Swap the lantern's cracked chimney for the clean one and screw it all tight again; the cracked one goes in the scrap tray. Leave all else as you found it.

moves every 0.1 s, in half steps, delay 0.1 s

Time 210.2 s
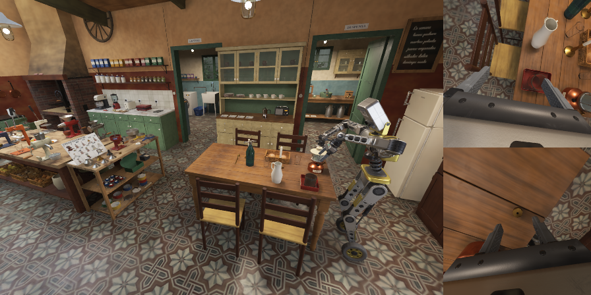C525 R774757723500600500595500530063e833664730 L687675568451585520538500593110e755623498

R500524500
hold
hold
hold
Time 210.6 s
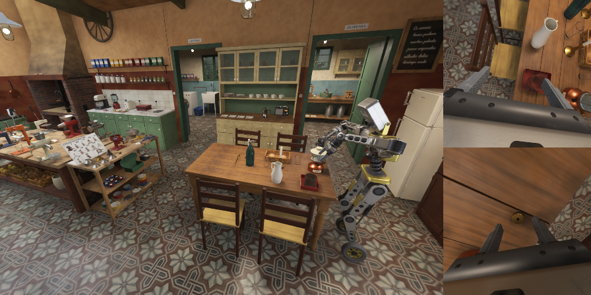C525 R774761724500600500595500530063e832665730 L687674568451585520538500593110e755623498

R500522500500500500482
R503542501
R503544501
R501532502
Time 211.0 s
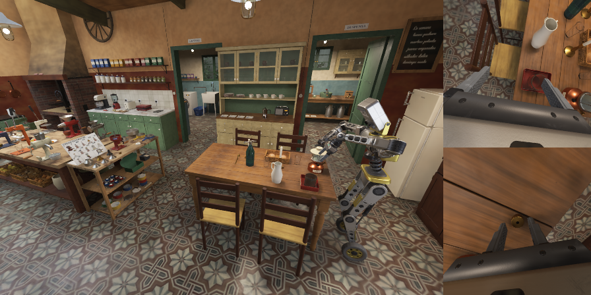C525 R774768724500600500595500530045e829667729 L687675568451585520538500593110e755623498

R500518500
hold
hold
R500500500500500500475
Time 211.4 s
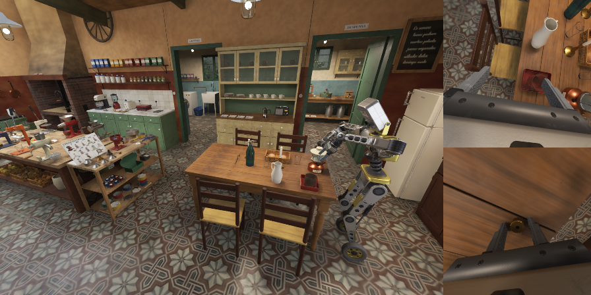C525 R774771724500600500595500530045e828668729 L687674568451585520538500593110e755623498

hold
hold
hold
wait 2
R499468498500486500490
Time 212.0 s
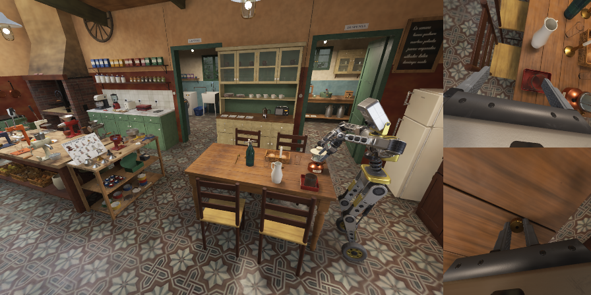C525 R774771724500600500595500530026e828668729 L687675568451585520538500593110e755623498

R499434496500470500500
R495408493500460500500
R491398488500456500500
R487396482500454500500
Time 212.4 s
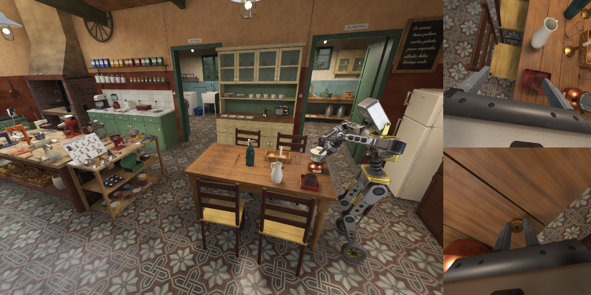C525 R773752722500600500583500555025e836662730 L687674568451585520538500593110e755623498

R484398474499452498500e513472501
R482400468499452498500e502472499 Le501496502
R478402464500454500500
R473406457500454500500
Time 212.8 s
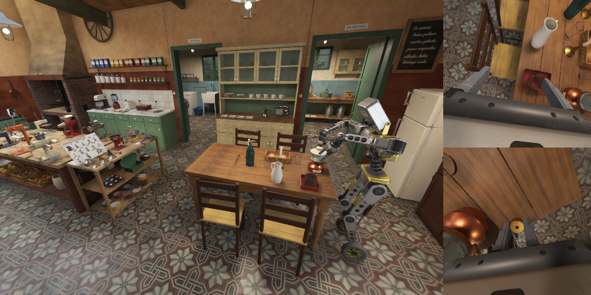C525 R769730715500600500558500581025e838657730 L687675568451585520538500593110e755622498

R469408452499452498500
R467414446499452498500
R463420441500454500500
R461424436500454500500e439462491
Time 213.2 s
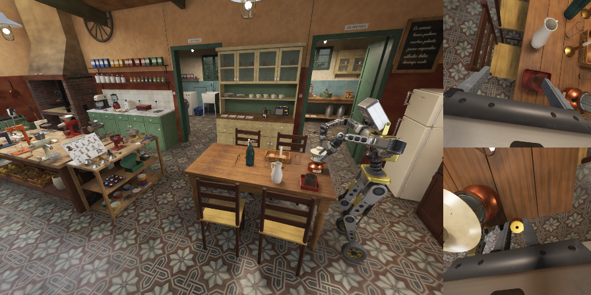C525 R762711704500600500526500597025e829651729 L687674568451585520538500593110e755622498

R459428430500452500500e433460487
R455434427500452500500e429462482
R453442426498454501500e427464476
R452450424498456501500e425466471
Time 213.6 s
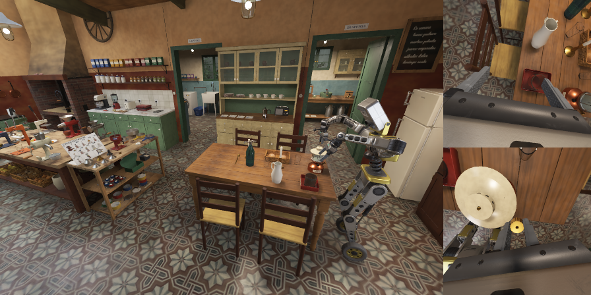C525 R752696688500600500490500599025e814643726 L687675568451585520538500593110e755622498

R452460424500458500500e425472466
R462478439500466500500e439482470
R474494461498476501500e462492480
R488502481498488501500
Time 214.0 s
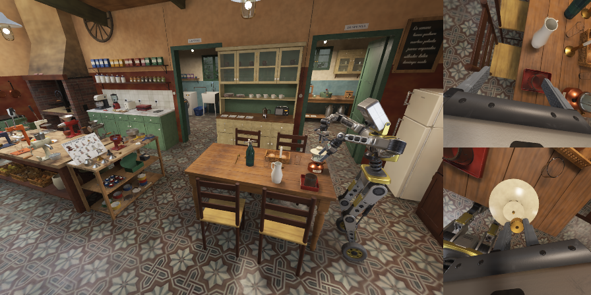C525 R744691675500600500464500593025e801638719 L686675568451585520538500593110e755622498

hold
hold
hold
R500518500
R500538500
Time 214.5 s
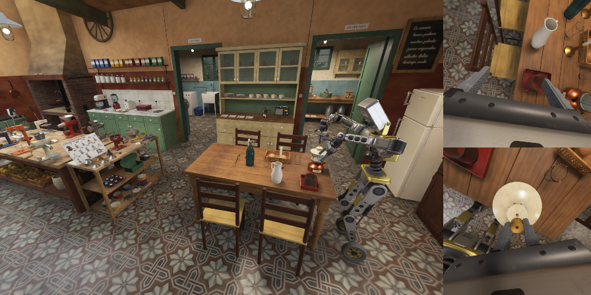C525 R743691674500600500463500593025e800639719 L687674568451585520538500593110e755622498

R500544500
R500538500
R500526500
R500514500
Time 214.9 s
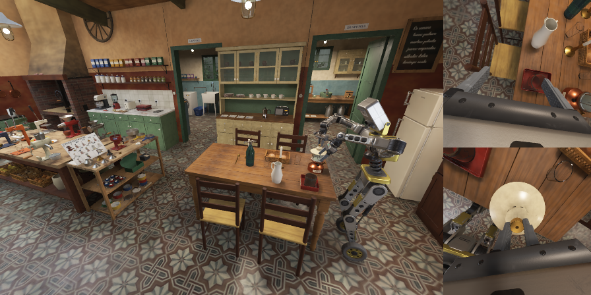C525 R743700674500600500463500593025e799643720 L687675568451585520538500593110e755622498

R500510500
R500510500
hold
hold
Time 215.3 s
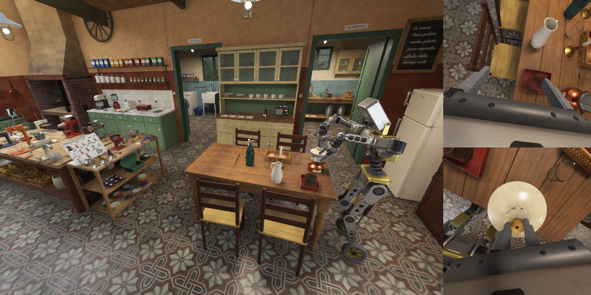C525 R744702674500600500463500593025e799643720 L687674568451585520538500593110e755622498

R500504500500546500500
R499504498500594500500e499490496
R499504498500610500500
R499504498500612500500
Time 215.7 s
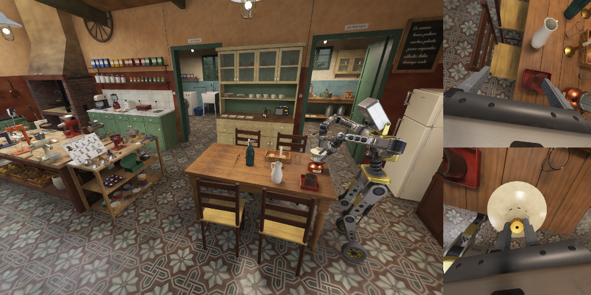C525 R744702674500600500506500600025e799642720 L687675568451585520538500593110e755623498

R499504498500612500500
R499504498500612500500e501488497
R499504498500612500500
R499504498500612500500
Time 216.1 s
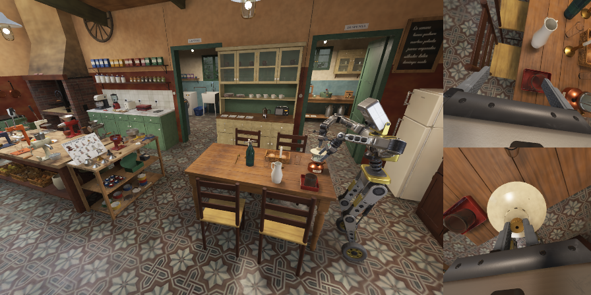C525 R744702674500600500578500562025e799640719 L687674568451585520538500593110e755623498

R499504498500612500500e499488496
R497504499500612500500
R497504499500612500500
R497504499500612500500e500488496
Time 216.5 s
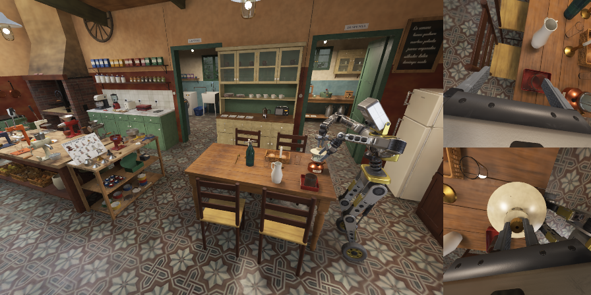C525 R744702674500600500599500484025e800638719 L687674568451585520538500593110e755622498

R497504499500612500500
R497504499500612500500
R497504499500612500500e497484493
R497504499500612500500
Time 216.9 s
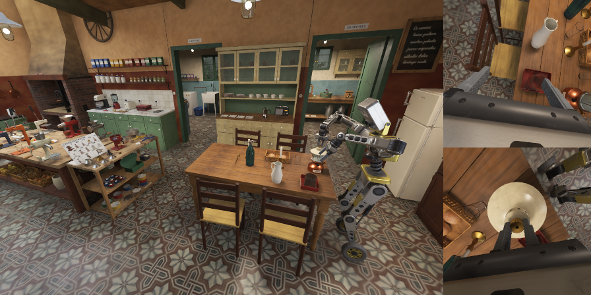C525 R744702674500600500554500416025e800635718 L687674568451585520538500593110e755622498

R497504499500612500500
R498504501500612500500
R498504501500612500500e499482492
R498504501500612500500
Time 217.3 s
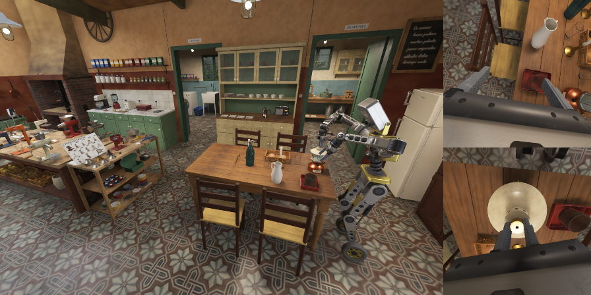C525 R744702674500600500474500403025e800632717 L687674568451585520538500593110e755622498

R498504501500614500500
R498504501500614500500
R500504500500612500500e498480488
R500504500500612500500
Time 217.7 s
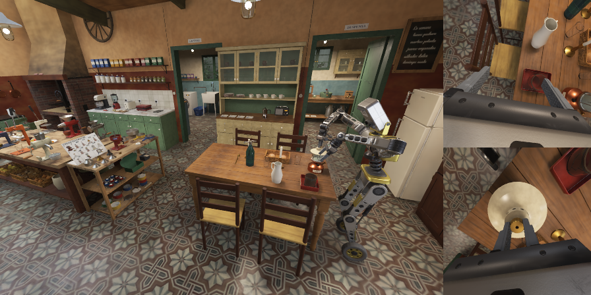C525 R744702674500600500411500455025e800628715 L687674568451585520538500593110e755622498

R500504500500612500500
R500504500500604500500
R500504500500566500500
hold
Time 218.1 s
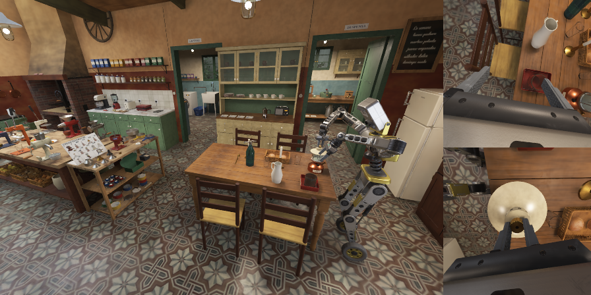C525 R744702674500600500404500529025e800625713 L687674568451585520538500593110e755622498

R500502500500506500500
hold
hold
R500502500500500500513
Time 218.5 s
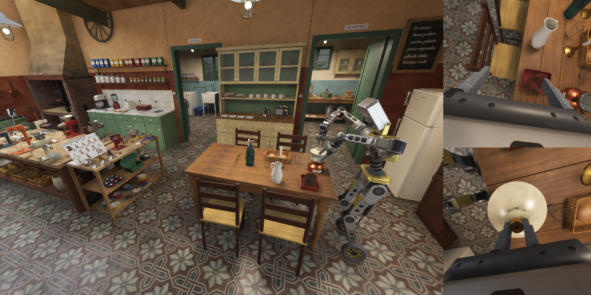C525 R744702674500600500406500534025e800625713 L687674568451585520538500593110e755622498

R499500498500492500500
R499500498500454500500
R500500500500412500500e500512506
R501500502500392500500
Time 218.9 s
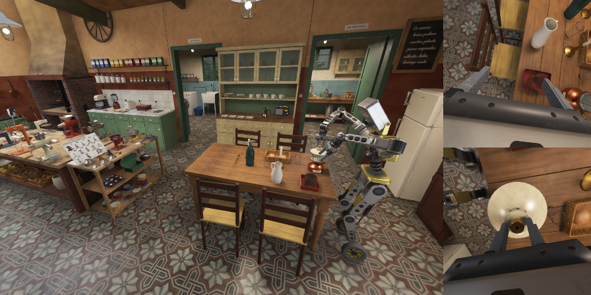C525 R743702674500600500401500510038e800626714 L687675568451585520538500593110e755622498

R500500500500390500500
R500500500500390500500
R498500501500388500500e498514507
R500500500500388500500
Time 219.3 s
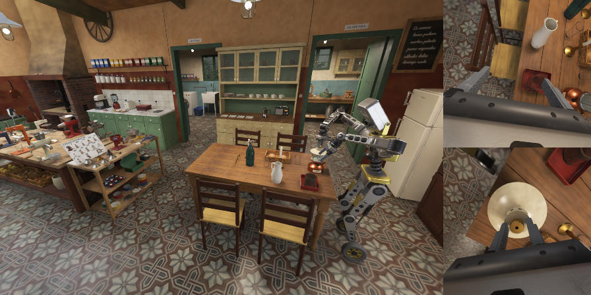C525 R743702674500600500425500433038e800630716 L687674568451585520538500593110e755622498

R500500500500390500500
R500500500500390500500
R500500500500388500500e500512504
R500500500500388500500
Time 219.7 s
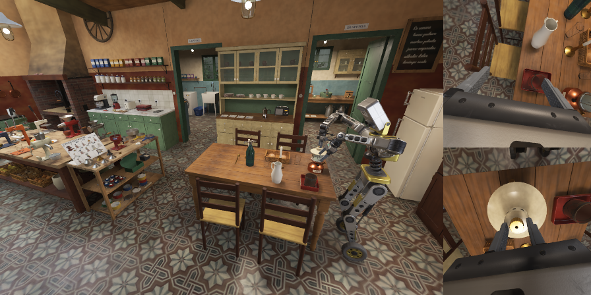C525 R743702674500600500500500400038e800634717 L687675568451585520538500593110e755622498

R500500500500390500500
R500500500500390500500
R500500500500388500500e498508501
R500500500500388500500
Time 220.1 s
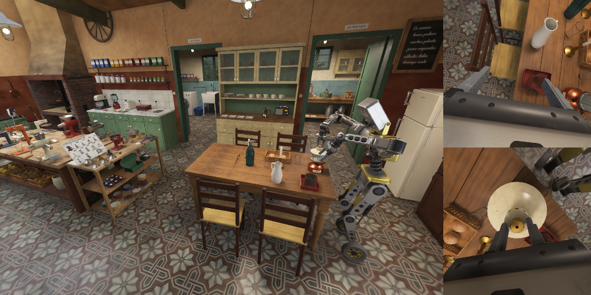C525 R743702674500600500574500433038e800637718 L687675568451585520538500593110e755622498

R500500500500390500500
R500502500499390498500
R500502500499390498500e499508503
R500500500500388500500
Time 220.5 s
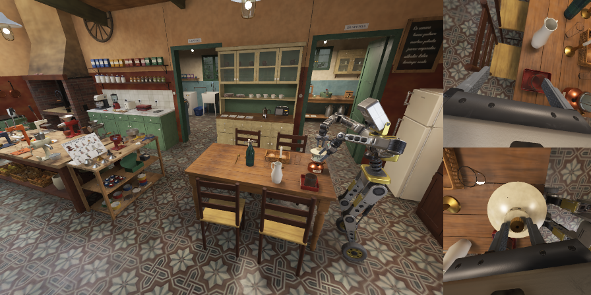C525 R743702674500600500600500510038e799639719 L687674568451585520538500593110e755622498

R500500500500388500500
R500500500500390500500
R500500500500390500500e501506502
R500500500500388500500
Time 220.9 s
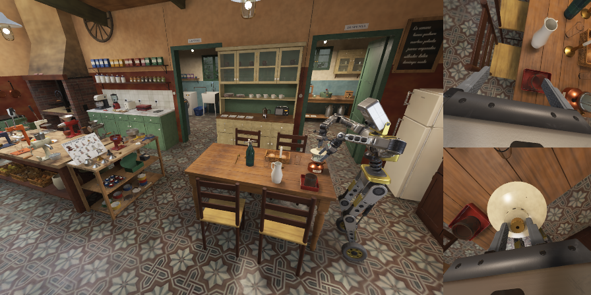C525 R743702674500600500559500581038e799642720 L687675568451585520538500593110e755623498

R500500500500388500500
R500500500500390500500e501504502
R500500500500398500500
R500500500500436500500
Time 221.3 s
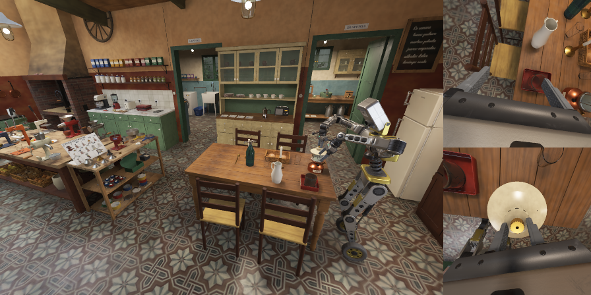C525 R743702674500600500481500598038e799643720 L687674568451585520538500593110e755622498

R500500500500476500500
hold
R500500500500500500481
hold
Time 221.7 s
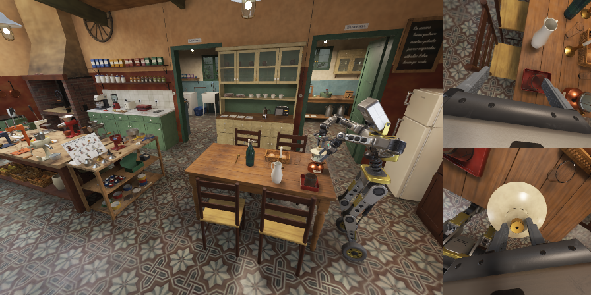C525 R743702674500600500462500592038e799643720 L687674568451585520538500593110e755622498

hold
hold
R500500500500508500500
R500500500500548500500
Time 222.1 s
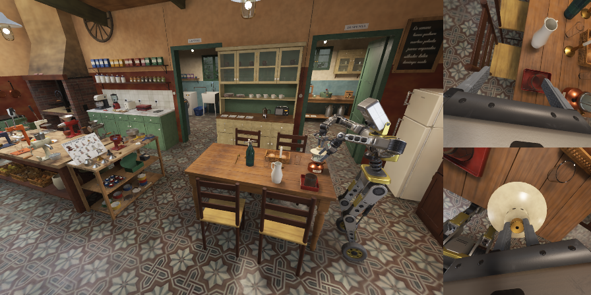C525 R743702674500600500462500593026e799643720 L687675568451585520538500593110e755622498

R500500500500588500490
R500500500500606500500e501486497
R500500500500610500500
R499500498500612500500
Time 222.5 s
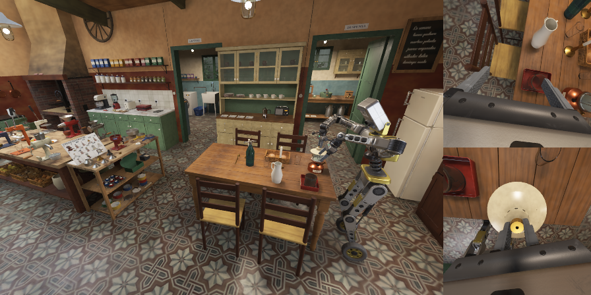C525 R743702674500600500526500597025e799641720 L687674568451585520538500593110e755622498

R499500498500612500500
R499500498500610500500e501488497
R499500498500610500500
R499500498500612500500
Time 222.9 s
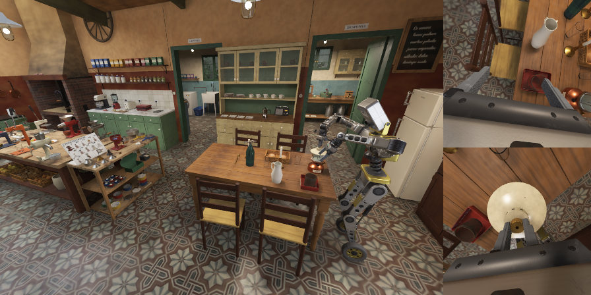C525 R743702674500600500589500546025e799640719 L687675568451585520538500593110e755622498

R499500498500612500500e501488497
R499500498500612500500
R499500498500610500500
R499500498500610500500e500486496
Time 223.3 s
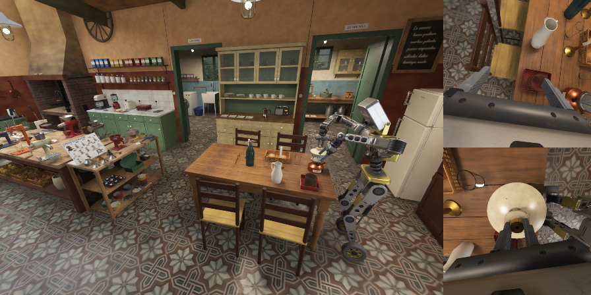C525 R744702674500600500593500464025e800638719 L687674568451585520538500593110e755622498

R497500499500612500500
R497500499500612500500
R497500499500610500500e500484494
R497500499500610500500
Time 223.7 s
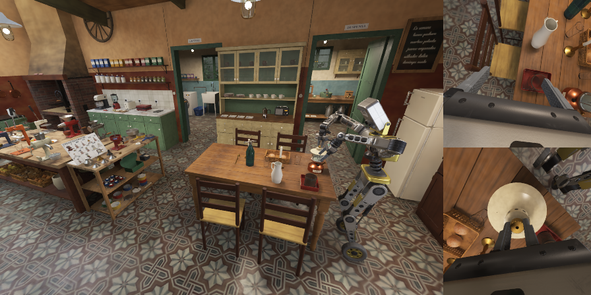C525 R744702674500600500536500407025e800634718 L687674568451585520538500593110e755622498

R497500499500612500500
R497500499500612500500
R497500499500612500500e498480490
R497500499502612499500
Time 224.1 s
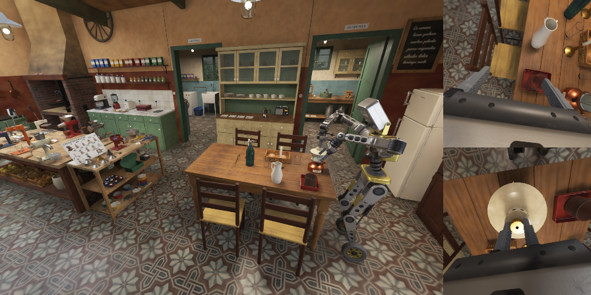C525 R744702674500600500454500411025e800631716 L687674568451585520538500593110e755622498

R498500501502610499500
R498500501500610500500
R498500501500612500500
R498500501502612499500e497476486
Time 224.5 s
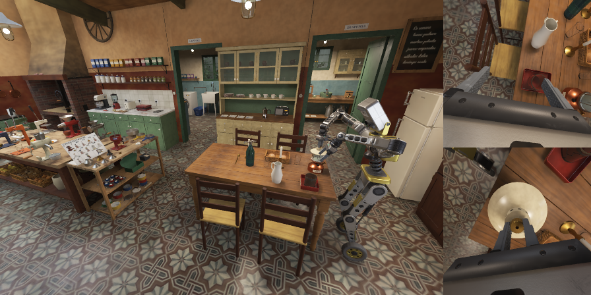C525 R744702674500600500403500474025e800628715 L687674568451585520538500593110e755622498

R498500501500604500500
R498500501500564500500
R498500501500522500500
R500500500500504500500
